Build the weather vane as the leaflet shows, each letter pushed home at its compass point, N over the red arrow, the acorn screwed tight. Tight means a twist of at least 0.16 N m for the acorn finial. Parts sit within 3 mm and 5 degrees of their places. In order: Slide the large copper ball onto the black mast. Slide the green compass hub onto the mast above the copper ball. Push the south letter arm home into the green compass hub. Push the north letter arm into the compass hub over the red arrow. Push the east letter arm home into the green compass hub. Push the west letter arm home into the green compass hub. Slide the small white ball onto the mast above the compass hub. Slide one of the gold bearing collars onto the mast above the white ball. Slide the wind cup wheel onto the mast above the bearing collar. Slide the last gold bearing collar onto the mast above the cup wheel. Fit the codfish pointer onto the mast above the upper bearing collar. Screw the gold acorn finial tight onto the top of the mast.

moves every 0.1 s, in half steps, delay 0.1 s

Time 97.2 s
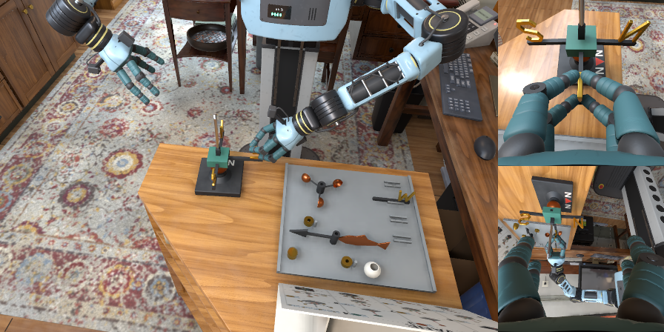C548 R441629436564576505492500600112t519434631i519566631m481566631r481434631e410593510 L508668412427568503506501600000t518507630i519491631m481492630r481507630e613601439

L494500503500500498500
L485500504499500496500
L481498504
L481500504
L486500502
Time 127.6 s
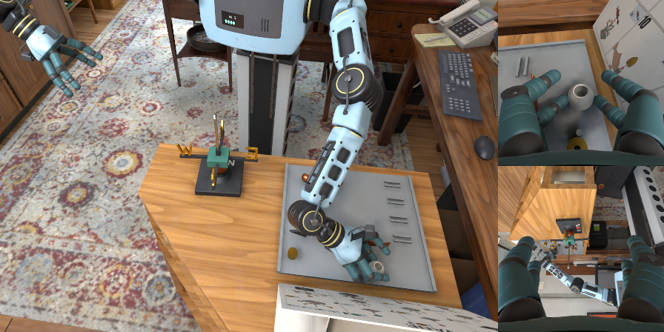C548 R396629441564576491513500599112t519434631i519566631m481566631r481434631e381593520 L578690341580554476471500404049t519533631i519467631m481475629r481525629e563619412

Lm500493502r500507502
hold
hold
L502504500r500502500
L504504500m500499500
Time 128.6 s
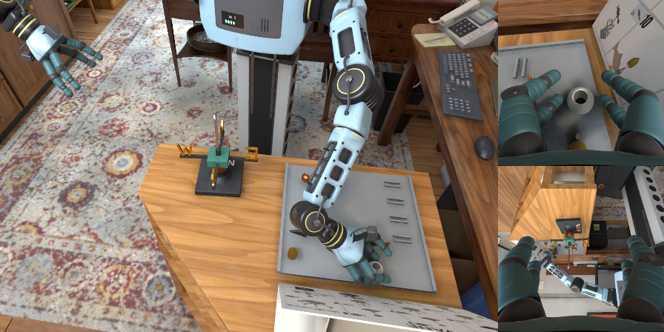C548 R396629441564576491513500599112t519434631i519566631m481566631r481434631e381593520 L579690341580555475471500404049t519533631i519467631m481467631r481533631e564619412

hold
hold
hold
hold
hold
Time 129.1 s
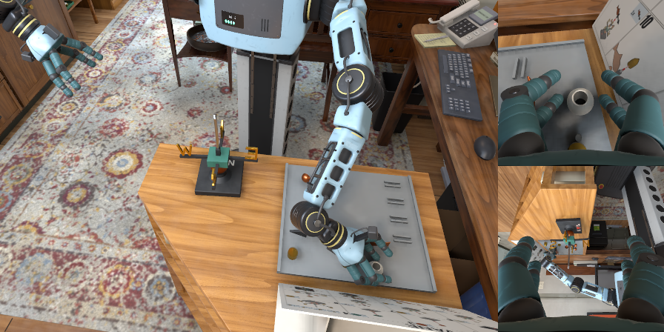C548 R396629441564576491513500599112t519434631i519566631m481566631r481434631e381593520 L579690340580555476471500404049t519533631i519467631m481467631r481533631e563620412

L500500504
L497500508
L497500506500498500500
hold
L500502502
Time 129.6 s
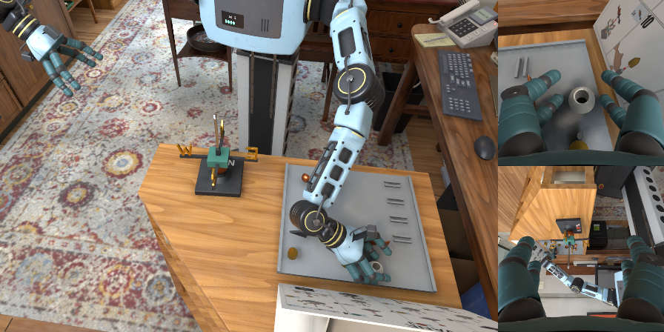C548 R396629441564576491513500599112t519434631i519566631m481566631r481434631e381593520 L578690341580555476471500404049t519533631i519467631m481467631r481533631e563619412

hold
hold
Lm500504500r500495500
Lm500509501r500492501
Lm500510501r500491501
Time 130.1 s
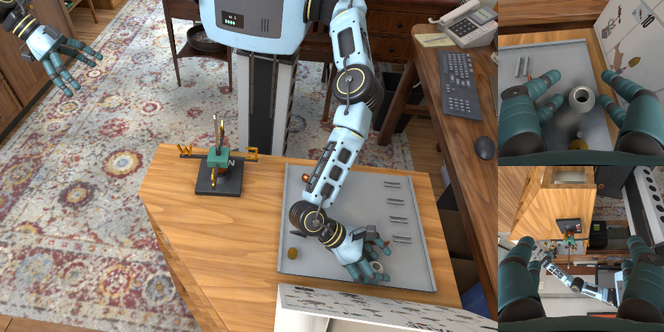C548 R396629441564576491513500599112t519434631i519566631m481566631r481434631e381593520 L578690341580555476472500404049t519533631i519467631m481469631r481531631e563619412

Lm500510500r500491500
Lm500511499r500490500
Lm500512498r500489499
hold
Lr500489498
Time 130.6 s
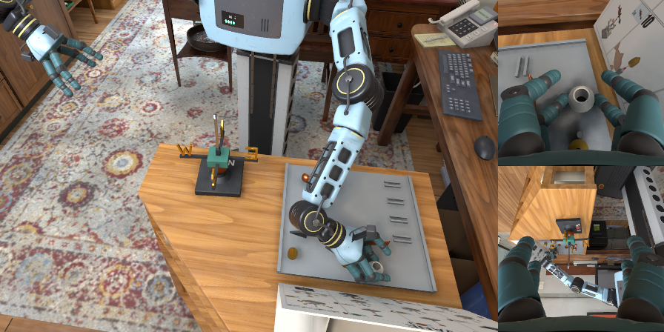C548 R396629441564576491513500599112t519434631i519566631m481566631r481434631e381593520 L578690341580555476472500404049t519533631i519467631m481476633r481525633e563619412

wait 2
L500476504500502500500
L493448509500504500500
L468426528500514500500
L443420551500524500500
L421420569500532500500
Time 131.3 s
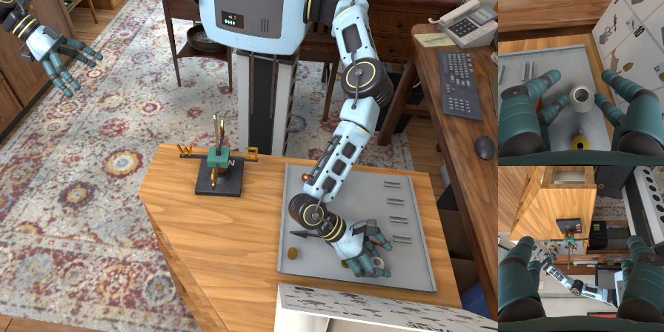C548 R396629441564576492513500599112t519434631i519566631m481566631r481434631e381593520 L575682343579555473467500405049t519533631i519467631m481476633r481525633e571610411

L412422578500536500500
L408424579500538500500
L405426581500538500500
L405426581500538498500
L405426581500538498500
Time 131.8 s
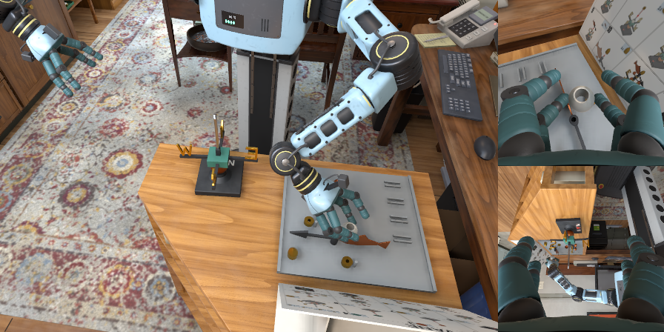C548 R396629441564576492513500599112t519434631i519566631m481566631r481434631e381593520 L559668356570555455446499416049t519533631i519467631m481476633r481525633e579600412

L406426579500538498500e486450500
L406428579500538500500e482454500
L408428579500538500500e476456499
L407428581500538500500e466454500
L405426581500538500500e453434502
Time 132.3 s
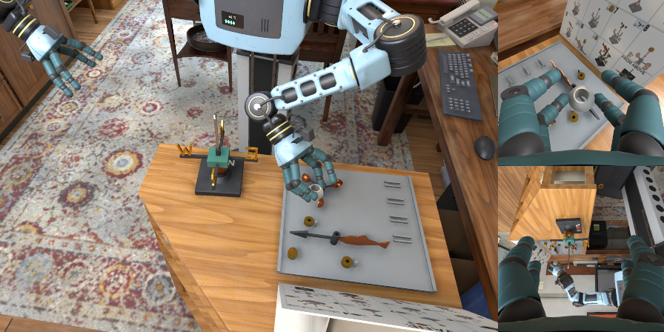C548 R396629441564576492513500599112t519434631i519566631m481566631r481434631e381593520 L539653372555555437425499434049t519533631i519467631m481476633r481525633e577591412

L406426579500538498500e438412511
L406426579500540498500e431396522
L408428579500540498500e430392532
L407428581500540500500e433398540
L407432581500538500500e434402548
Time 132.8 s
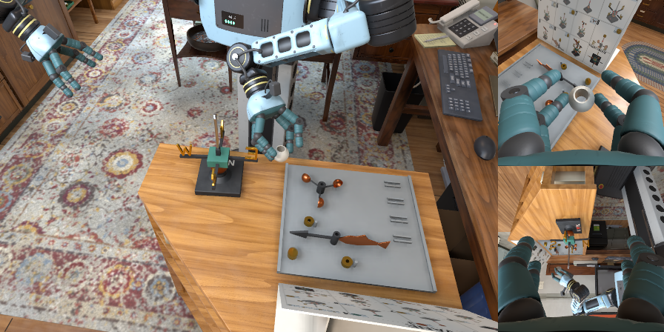C548 R396629441564576492513500599112t519434631i519566631m481566631r481434631e381593520 L519637387536554424410500457049t519533631i519467631m481476633r481525633e566575414

L405436581500540500500e438420549
L401444585500542500500e440440543
L397460586502544500500e440462533
L397476588502544500500
L403502581502540500500
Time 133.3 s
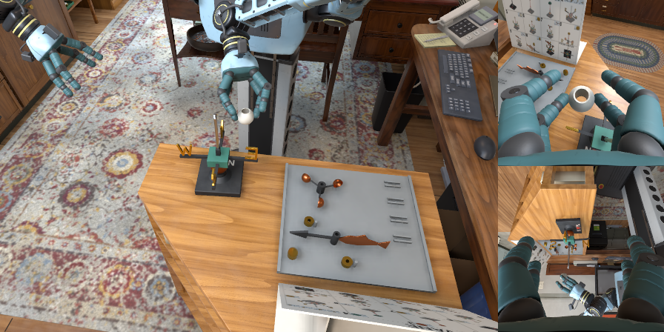C548 R396629442564576491513500599112t519434631i519566631m481566631r481434631e381593520 L496624405511554417401500487049t519533631i519467631m481476633r481525633e550560423

L417518570500536500500
L444522548
L471516527500514502500
hold
hold
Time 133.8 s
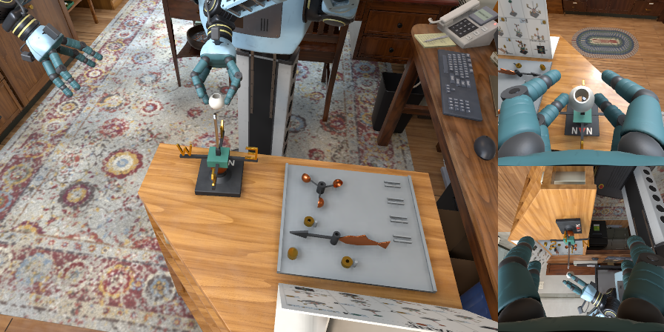C548 R396629441564576491513500599112t519434631i519566631m481566631r481434631e381593520 L482626416496554416400500505049t519533631i519467631m481476633r481525633e541560425

hold
hold
L501504490502500500500
L500506480
L501514478
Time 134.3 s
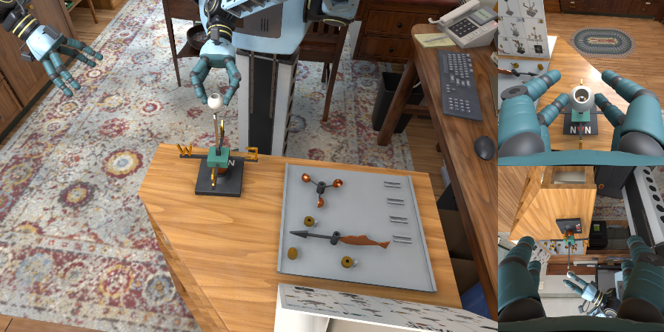C548 R396629442564576491513500599112t519434631i519566631m481566631r481434631e381593520 L482627416495554416400499506049t519533631i519467631m481476633r481525633e541561425

L502524486
L503534494
L502544500500502500500
L502562500
L502582500
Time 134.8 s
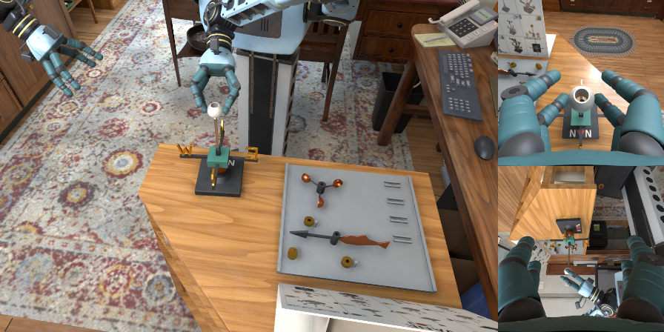C548 R396629441564576491513500599112t519434631i519566631m481566631r481434631e381593520 L482631413495555417400500506049t519533631i519467631m481476633r481525633e540563424

L502596500
L504602502
L503598504
L503590504
L504572502
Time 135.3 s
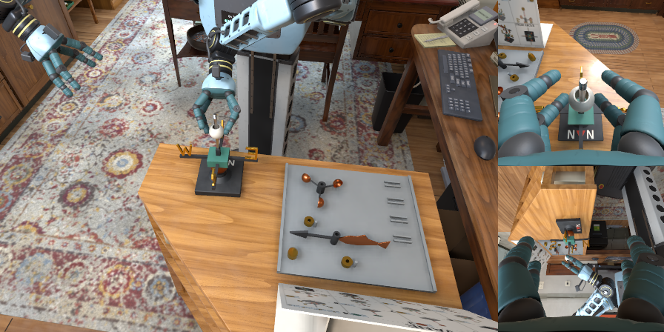C548 R396629441564576491513500599112t519434631i519566631m481566631r481434631e381593520 L482649413494555416400500507049t519533631i519467631m481476633r481525633e531572422

L504554502
L502544502
L502542502
L502538502
L502532500
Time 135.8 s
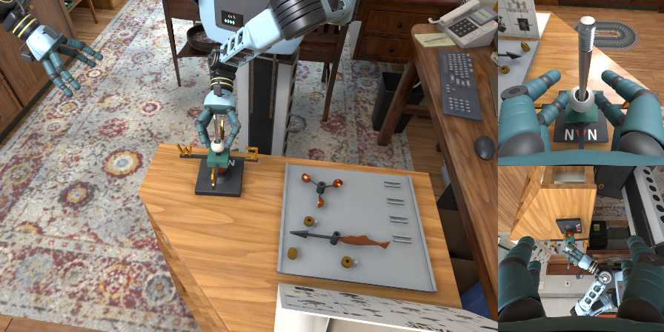C548 R396629441564576491513500599112t519434631i519566631m481566631r481434631e381593520 L482661413494555417400500507049t519533631i519467631m481476633r481525633e526580422

hold
L504510500
L504504502
hold
hold
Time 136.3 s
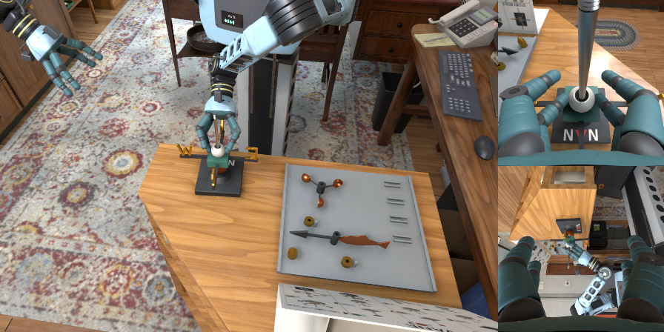C548 R396629441564576491513500599112t519434631i519566631m481566631r481434631e381593520 L482665413494555417400499507049t519533631i519467631m481477633r481526633e525582422

L502502500
Lm500505499r500494499
Lm500501500r500501500
Lt500502500i500498500m500498500r500502500
Lt500505500i500495500m500496500r500504500
Lt500505500i500495500m500488499r500510499
Lt500501500i500499500m500488498r500510498
Lt500498500i500501500m500492498r500506498
